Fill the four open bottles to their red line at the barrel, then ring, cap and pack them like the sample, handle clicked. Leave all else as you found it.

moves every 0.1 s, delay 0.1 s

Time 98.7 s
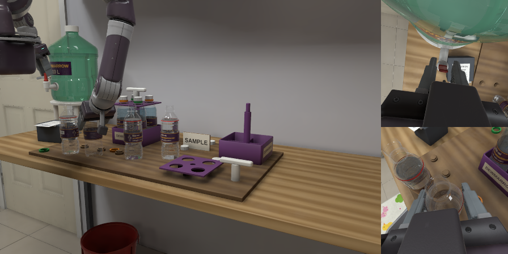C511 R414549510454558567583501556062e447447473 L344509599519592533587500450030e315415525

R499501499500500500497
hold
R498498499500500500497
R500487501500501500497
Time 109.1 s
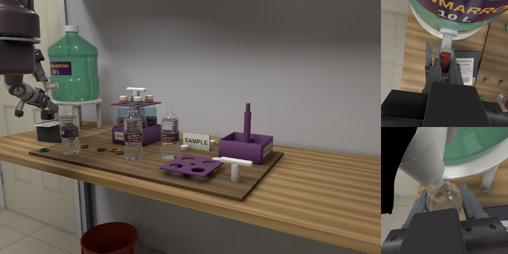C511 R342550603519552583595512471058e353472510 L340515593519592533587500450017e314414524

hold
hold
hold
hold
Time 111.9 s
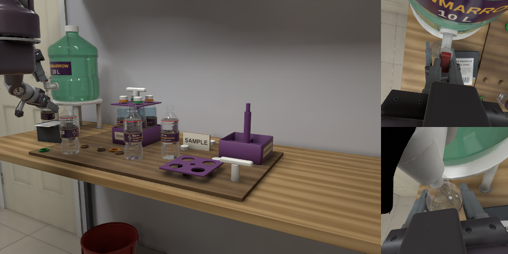C511 R342550603519552583595512471058e353472510 L340515593519592533587500450017e314414524

L499498500
L500492502
L502488505
L503487506
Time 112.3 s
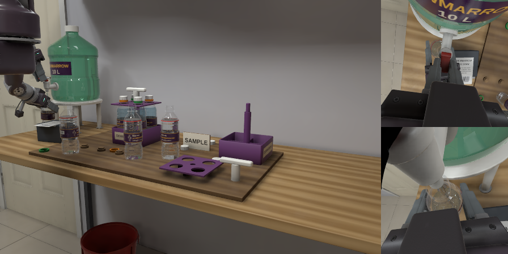C511 R342550604519552583595512471058e353472510 L340514593518593531587499451017e315414524

L502491505503500499508
L500495502502501499507
hold
hold
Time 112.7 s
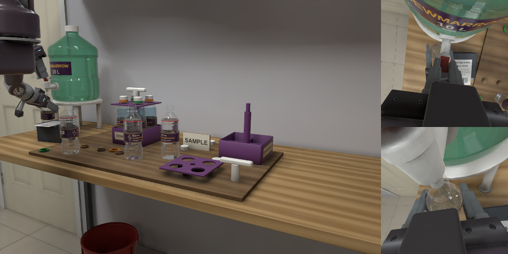C511 R342550604519552583595512471058e353472510 L341512595519593533587500450017e315413523

hold
hold
hold
hold
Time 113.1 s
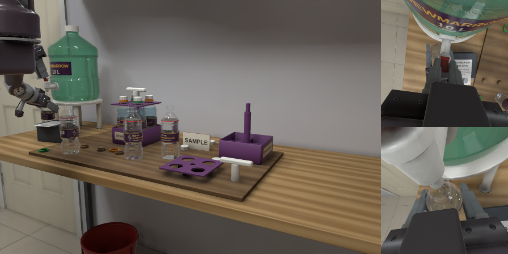C511 R342550604519552583595512471058e353472510 L341512595519593533587500450017e315413523

hold
hold
hold
hold
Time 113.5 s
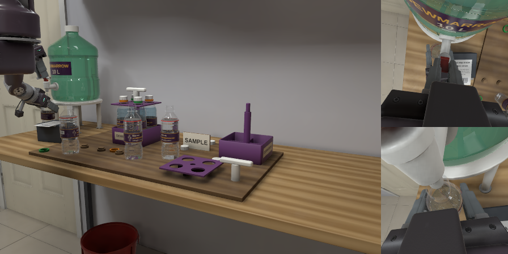C511 R342550604519552583595512471058e353472510 L341511595519593533587500450017e315413523

hold
hold
hold
hold
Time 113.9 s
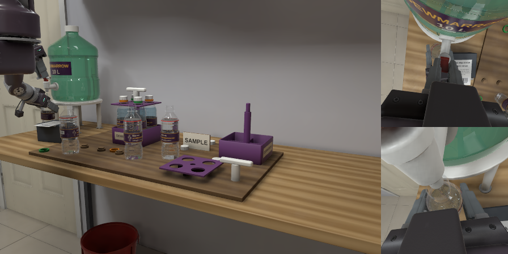C511 R342550604519552583595512471058e353472510 L341511595519593533587500450017e315413523

hold
hold
L498499498500500499500
hold
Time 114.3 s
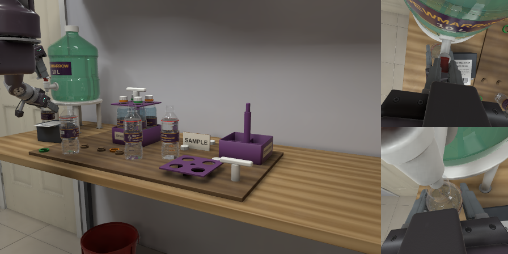C511 R342550604519552583595512471058e353472510 L341511595519593533587500450017e315413523

hold
hold
hold
L501497503
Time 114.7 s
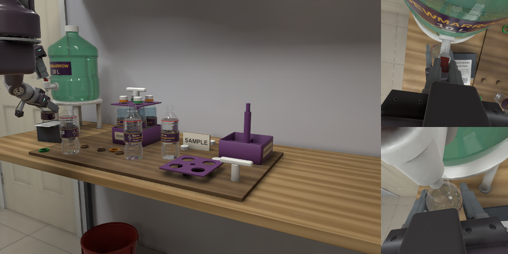C511 R342550604519552583595512471058e353472510 L341511595519593533587500450017e315413523

L503495508
L505496511
L505498510
L503499505
